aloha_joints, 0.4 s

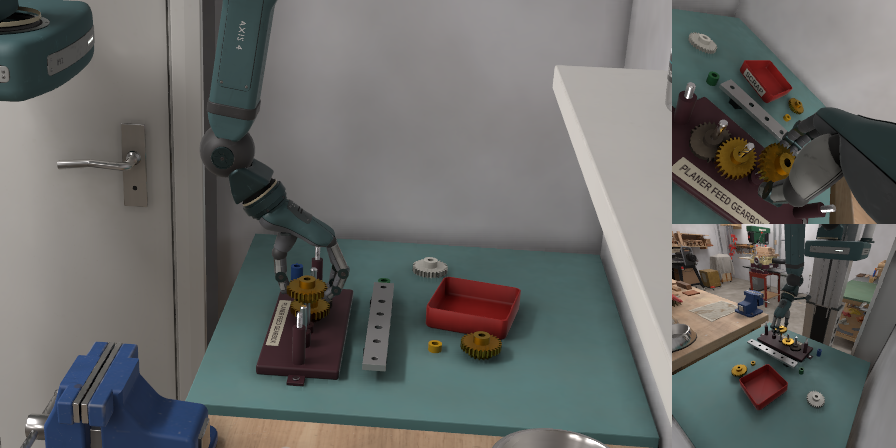R joints 0 68 120 -46 0, 489 14 87, 0 0 -100, 100 0 0, 47, tips 16 15 124, 21 77 125, 4 77 125. Torso joints 936. Camera 639 -1455 775, -7 93 -37, 100 9 3
[0.002, 1.188, 2.101, -0.797, 0.002, 0.49, 0.016, 0.015, 0.124, 0.021, 0.077, 0.125, 0.004, 0.077, 0.125, 0.936]

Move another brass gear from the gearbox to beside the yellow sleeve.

[0.018, 0.988, 2.163, -0.658, -0.001, 0.34, 0.015, 0.031, 0.122, 0.020, 0.066, 0.123, 0.004, 0.069, 0.124, 0.936]
